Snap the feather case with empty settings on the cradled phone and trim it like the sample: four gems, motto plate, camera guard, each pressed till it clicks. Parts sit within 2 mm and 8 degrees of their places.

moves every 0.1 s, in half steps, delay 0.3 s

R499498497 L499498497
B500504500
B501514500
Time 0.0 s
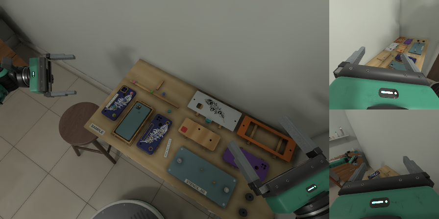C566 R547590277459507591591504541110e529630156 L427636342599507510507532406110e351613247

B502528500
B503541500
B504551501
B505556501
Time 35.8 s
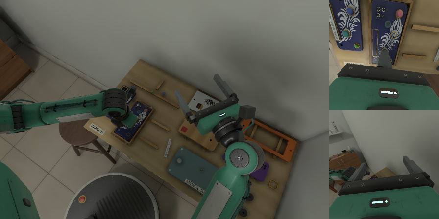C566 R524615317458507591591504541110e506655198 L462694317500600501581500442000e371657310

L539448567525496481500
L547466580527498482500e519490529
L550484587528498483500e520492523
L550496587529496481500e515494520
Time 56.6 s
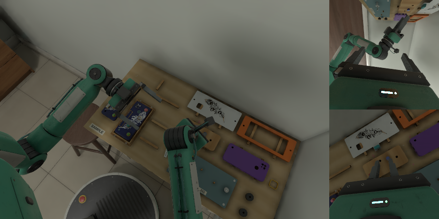C566 R538686306546581535560500420026e518650195 L488652311578520441562487578110e382667279

R520526499
R513522502
R509516504
R505508503
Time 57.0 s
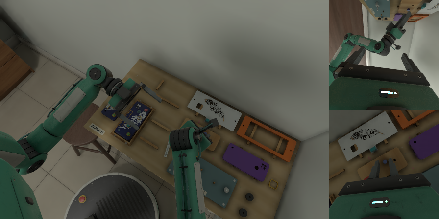C566 R543692306546582535560500420026e519650194 L488652311578520441562487578110e382667279

hold
hold
hold
R501500498
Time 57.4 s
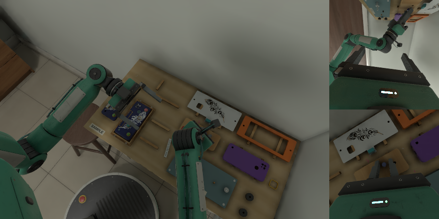C566 R544695307546582535560500420026e518649195 L488652311578520441562487578110e382667279

R503502499
hold
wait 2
R500498500501500498482
hold
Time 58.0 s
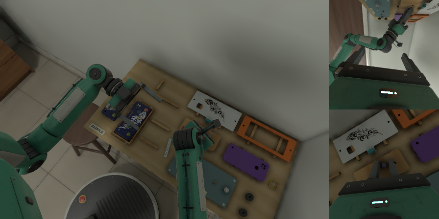C566 R545695307546582535560500420026e518649195 L488652311578520441562487578110e382667279

R499498497
hold
R497488498502498501500
R493470496504498505500e501502491
R487456494512496511500
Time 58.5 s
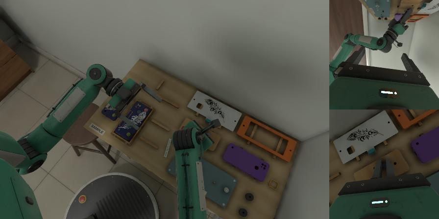C566 R545695307547581535560499420012e518649195 L488652311578520441562487578110e382667279

R478450490520494516500
R468448486525492520500
R463450483526492522500
R462452482528490523500
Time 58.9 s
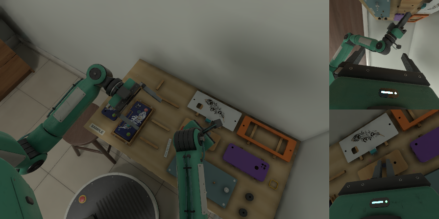C566 R543689306542581541562508422012e519650190 L488652311578519441562487578110e382667279

R459454482528490523500
R456454483528492523500
R455456481528492523500e487512451
R455456481529490522500e486510449
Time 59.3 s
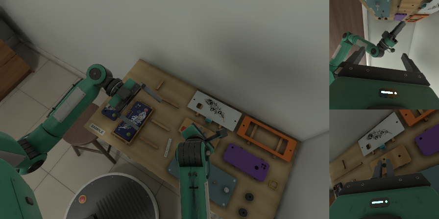C566 R535678303525577559563533430012e520652178 L488652311578520441562487578110e382667279

R453458483529490522500e486508452
R452458485528490523500e487506455
R454460486528490523500
R450460488528490523500
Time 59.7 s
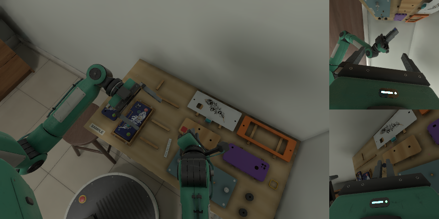C566 R526669300509566575560556443012e517654167 L488652311578520441562487578110e382667279

R449462490529492522500
R447460493529492522500
R446462498528490523500
R449466504526490522500e492502487
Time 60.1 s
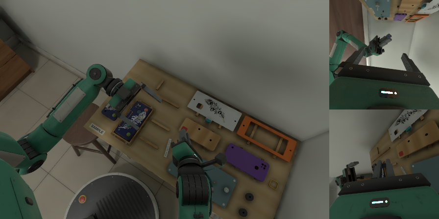C566 R517661297496552585553574458012e515655161 L488652311578520441562487578110e382666279

R452472511525492520500
R455480520520494516500
R460486531512496511500
R469492535505498503500
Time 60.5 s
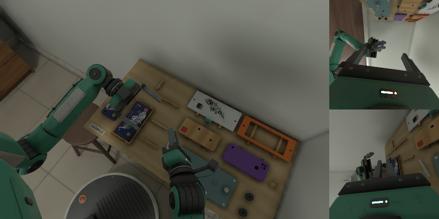C566 R506654297483531593542588478012e512656156 L488652311578520441562487578110e382666279

R479496532
R489500519
hold
hold
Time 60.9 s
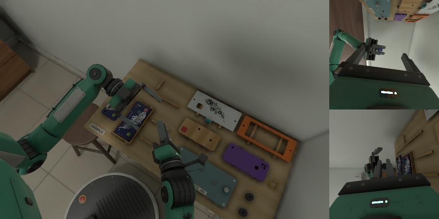C566 R498651303478520595535593488012e510658160 L488652311578520441562487578110e383666279

hold
hold
hold
hold
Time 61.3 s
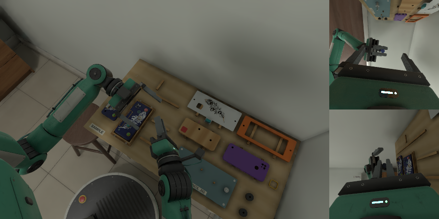C566 R497651306478520595535593488012e509658163 L488652311578520441562487578110e382666279

L506500487502500501460
L510502478502498501460
L513502477502498501460
L514502483500500500460
L516502487500500500464
L512502489
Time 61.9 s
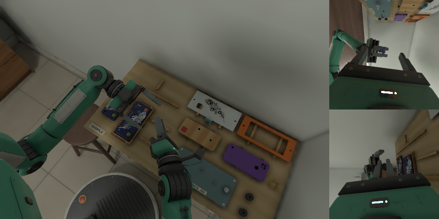C566 R497651306478520595535593488012e509658163 L490652309579520442561486578082e383667277

L506500492
hold
hold
hold
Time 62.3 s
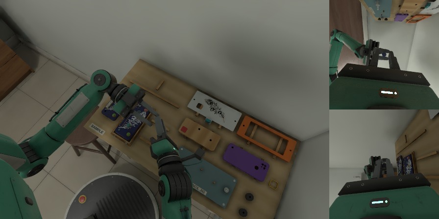C566 R497651306478520595535593488012e509658163 L493653306579521442561487578028e384667276

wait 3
L500498500501500498481
L500500500
L501500498500500500500
R498498499502500501500
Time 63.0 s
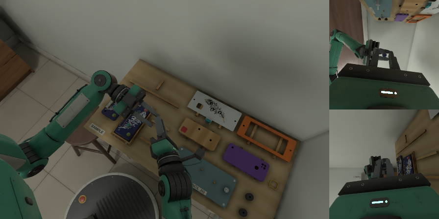C566 R497651306478520595535593488012e509658163 L493653305579521442561486578028e384667276

R498496499
hold
hold
R497496501500500500521
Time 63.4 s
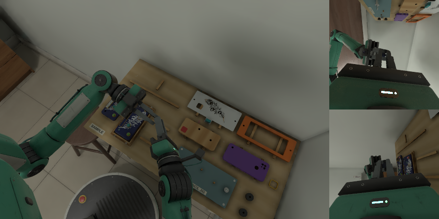C566 R497651306478520595534593489012e509658163 L493653306579520442561486578012e385667276

hold
L498498499
R499500497
R503498485e500500486 L488496507
R508492460e506496463 L469492520
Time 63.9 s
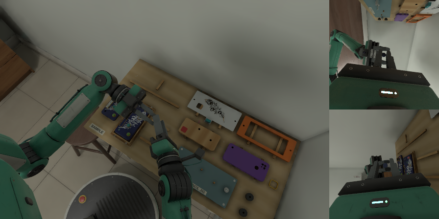C566 R497651306478520595534593488033e509658163 L493653305579520442561486578012e385667276

R522490442492506497500e495498451 L460492526512506501500
R540494433478516490500e472506455 L463500526529516500500
R561504438466526487500 L473512523542522499500
R579514447460532485500 L477522520548526501500e488490564
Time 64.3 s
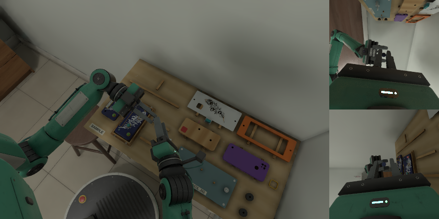C566 R498650301478521595535593488033e508658156 L489653309579521442561486578012e381666279

R588520458457534485500 L479528517549526502500
R589522464457534485500 L482528517548524501500
R593522466456534483500e519496539 L483530515548526501500
R593522466456534483500e525494546 L484530513548526501500
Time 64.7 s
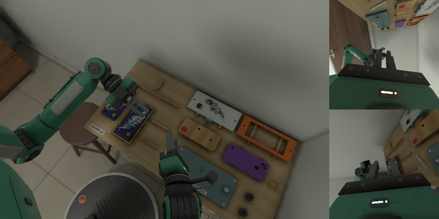C566 R512652288499545589538583459033e504659154 L484656313568540439573465558012e378664292

R591520469458532484500e531490550 L485530512548524501500
R592520470457532485500e538486555 L486530510549524502500
R592518470457532485500e541482557 L486530510548524501500
R592518470456534483500e540478558 L486530510548526501500
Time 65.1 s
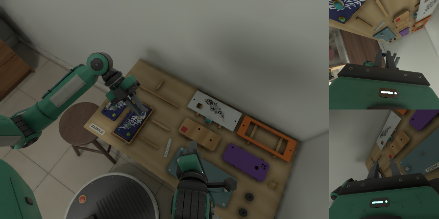C566 R529656282522567571533564430033e508659160 L481662317558558444581451532012e375661300

R588514473458532484500 L487530508548526501500
R584510472460530485500 L487530508548524501500
R574508473466526487500 L488532507548524501500
R562506476472522488500 L488532507548524501500e480486515
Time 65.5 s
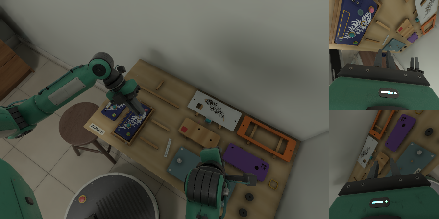C566 R551661275546582535517531406033e518654173 L478669320547579460584446493012e370657310

R544502481478516493500 L488530507548524501500e479488510
R529498486484512494500 L488532504548526501500e477488509
R518498491491506496500 L488532504548526501500
R506500494497502498500 L488532504548524501500
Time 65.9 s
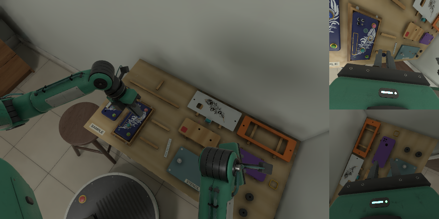C566 R566663270557582506501506400033e524649181 L475677322541589482580455460012e365653313

R502498497 L489530505546524500500
L491528503543522500500e479492498
L491526503539520500500e483494493
L492522502532516500500e484496494
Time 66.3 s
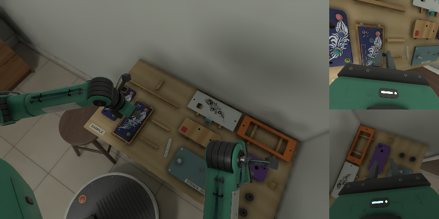C566 R570663269558581498497500400033e525648182 L473684323540592507570475433012e359650315

L494514501524512500500e489496498
R498498499 L496510499517510500500e492498497
L496506499510506499500
L497502498504502501500
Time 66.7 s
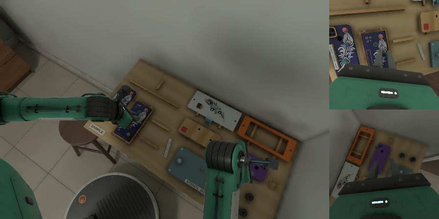C566 R570663269558581499497500400033e526648182 L471689324542587525559494420012e356649314

hold
hold
hold
hold
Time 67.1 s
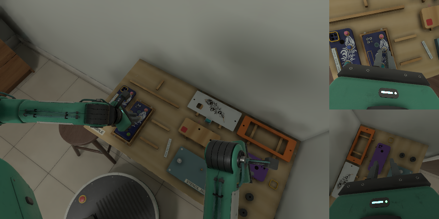C566 R570663269558581499497500400033e526648182 L471691324543585529556500417012e355648314

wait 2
L508502503
L514504507
L516506508
L513506506
L508506503
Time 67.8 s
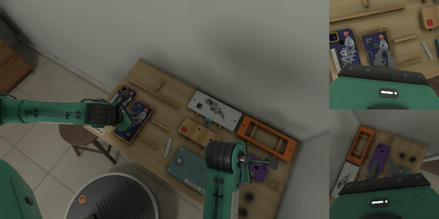C566 R570663269558581499497501400033e526648182 L472691325543586529557500418012e356649314

L502508501
L498508499
L498506499
L499506497
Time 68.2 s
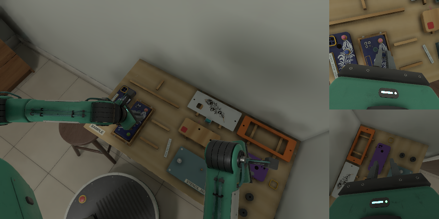C566 R570663269558581499497501400033e526648182 L474693327543586529557500418012e358650315

hold
hold
L498506499499500502510
L498506499499500502508
L498504499500500500500
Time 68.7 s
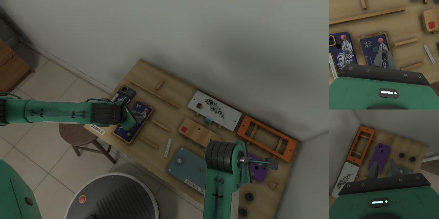C566 R570663269559581499497501400033e525648182 L474694327543585530557500418012e358650314

hold
L499492497497500505500
L501486498491500513500
L502484501487500520500e543506522
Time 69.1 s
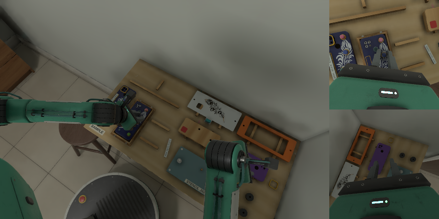C566 R570663269558581499497500400033e526648182 L474695327543586529557500418020e358650314

L502486501482500527500e554510524
L503490499484500523500
L501494498492500512500
hold
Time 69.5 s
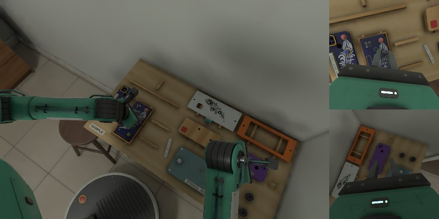C566 R570663269558581499497501400033e526648182 L475692327533592523557500418020e366651319

hold
hold
L498500496493502510479
L494502494487502520500
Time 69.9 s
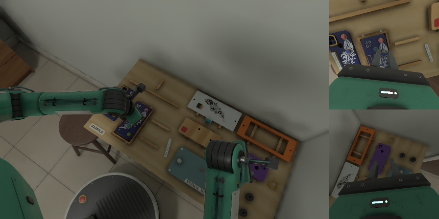C566 R570663269558581499497501400033e526648182 L475692327525595518557500418020e369651320

L494504494484500523500
L493504493484500523500
L493502493484500523500
L493502493485500522500e538498516
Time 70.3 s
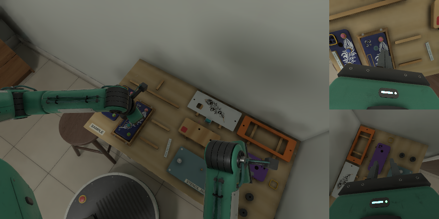C566 R570663269558581499497500400033e526648182 L474692327519597513556500417000e372652322

L496510495491500513500e523492520
L497518498e508490517
L497526498
L497534498
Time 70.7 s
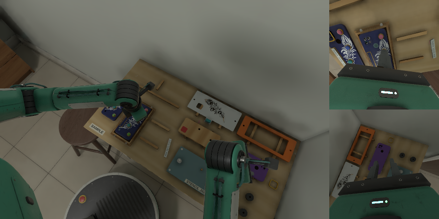C566 R570663269558581499497501400033e525648182 L473693325502600502557500418000e380652324

L497538498
hold
hold
hold
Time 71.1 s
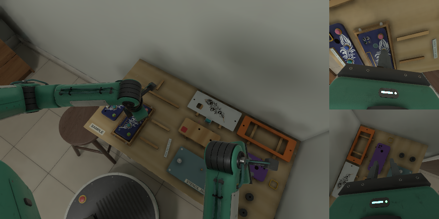C566 R569663268559581499497501400033e525647182 L473694325501600501557500418000e381650327

L497512498499500502525
L498490496500498500500
L510468485504488493500
L523452470510480485500e511516476
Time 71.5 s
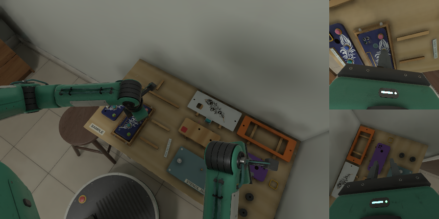C566 R570663268559581499497501400033e525647183 L473694326501600501557500417000e381650327

L531456454514474483500e523524462
L539468449516472484500e533528457
L545480448517472485500e540528455
L547488448517472485500e543530450
